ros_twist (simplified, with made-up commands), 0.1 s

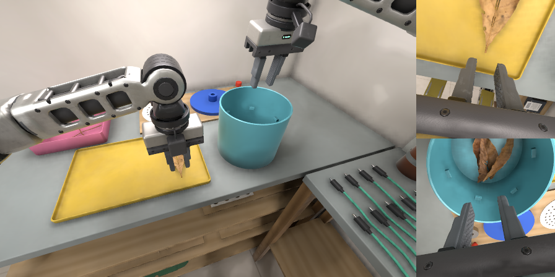R 481 -212 1072, 17 2 -99, -12 99 0, 32. L 385 6 927, 1 0 -100, 13 -99 0, 25. Base. Head -10 43. Camera 121 -15 1250, 72 -13 -69, -18 -98 0

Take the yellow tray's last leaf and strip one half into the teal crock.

right_twist: {linear: {x: 0.000, y: 0.000, z: 0.000}, angular: {x: 0.00, y: 0.00, z: 0.00}}
right_gripper: {position: 0.032}
left_twist: {linear: {x: 0.003, y: -0.002, z: -0.035}, angular: {x: 0.00, y: 0.00, z: 0.00}}
left_gripper: {position: 0.025}
cmd_vel: {linear: {x: 0.000, y: 0.000}, angular: {z: 0.00}}
head: {pan: 0.00, tilt: 0.00}
